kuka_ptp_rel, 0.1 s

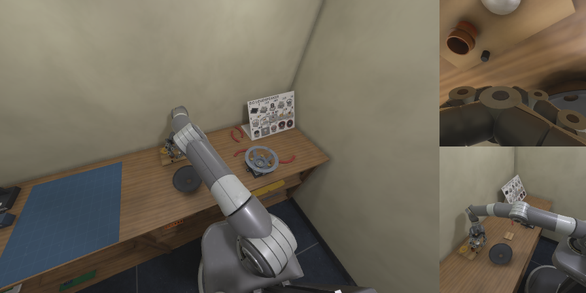R joints -29 72 -27 50 14 104 86, 657 298 84, -39 26 -88, -47 -88 -6, 10, tips 0 -29 166, 30 -54 61, 0 4 174, -30 -55 58. Torso joints 819. Base. Camera 16 141 865, 64 -13 -75, -20 -98 0

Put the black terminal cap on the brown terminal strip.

PTP_REL {A1 0.44, A2 2.00, A3 0.31, A4 -2.51, A5 0.50, A6 0.21, A7 1.07}
GRIP(10.4)
